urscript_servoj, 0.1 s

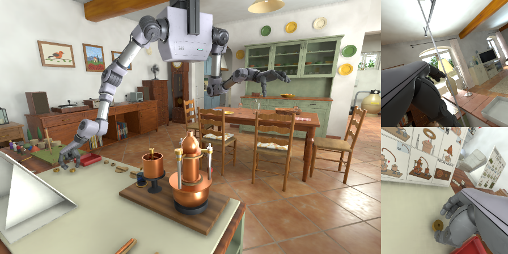R joints -38 34 59 -7 -37 129, 3 -675 46, 0 0 -100, -26 -97 0, 35, tips 15 21 124, 23 72 125, 5 72 125, -11 40 66, -27 37 60. L joints -20 6 135 11 -35 12, 457 248 426, 66 -26 -71, -75 -13 -65, 96, tips 15 12 123, 26 -105 124, 5 -106 125, -16 -106 122, -40 -102 103. Torso joints 706. Base. Camera 1072 -551 467, -85 46 -25, 48 88 -1
servoj([-0.6662, 0.5995, 1.0225, -0.1136, -0.6436, 2.2499]) # right
rq_move(161) # right
set_thumb([0.015, 0.021, 0.124]) # right
set_index([0.023, 0.072, 0.125]) # right
set_middle([0.005, 0.072, 0.125]) # right
set_ring([-0.011, 0.040, 0.066]) # right
set_little([-0.027, 0.037, 0.060]) # right
servoj([-0.3493, 0.1030, 2.3519, 0.1982, -0.6042, 0.2048]) # left
rq_move(0) # left
set_thumb([0.015, 0.012, 0.123]) # left
set_index([0.026, -0.105, 0.124]) # left
set_middle([0.005, -0.106, 0.125]) # left
set_ring([-0.016, -0.106, 0.122]) # left
set_little([-0.040, -0.102, 0.103]) # left
set_torso([0.706])
set_base([0.000, 0.000, 0.0000])

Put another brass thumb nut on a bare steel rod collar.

servoj([-0.5917, 0.5666, 0.9072, -0.1565, -0.5904, 2.2394]) # right
rq_move(160) # right
set_thumb([0.015, 0.022, 0.124]) # right
set_middle([0.005, 0.071, 0.125]) # right
set_ring([-0.012, 0.040, 0.065]) # right
set_little([-0.027, 0.037, 0.059]) # right
set_base([0.000, 0.000, 0.0001])
